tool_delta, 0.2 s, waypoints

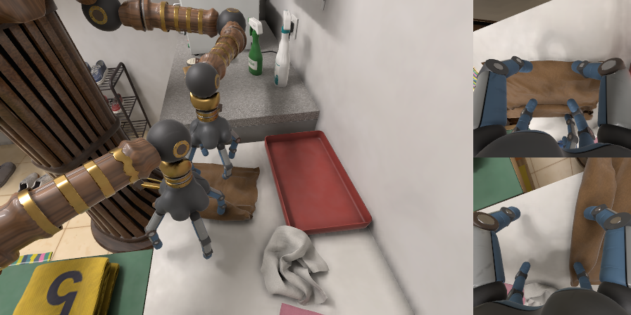R -152 557 266, -4 99 -13, 83 11 55, 164, tips 0 -92 179, 92 -1 179, 0 92 179, -92 0 179. L -100 541 478, -1 100 -7, 82 5 56, 109, tips 0 65 179, 64 0 179, 0 -64 178, -65 0 179. Base. Camera 1419, -4 74 68, 100 5 0

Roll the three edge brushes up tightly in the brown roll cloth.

R500500501500500500501i501501500m501501501r500500500 L500502500500500500493t500494500i495500500m500505500r506500500 B500500500
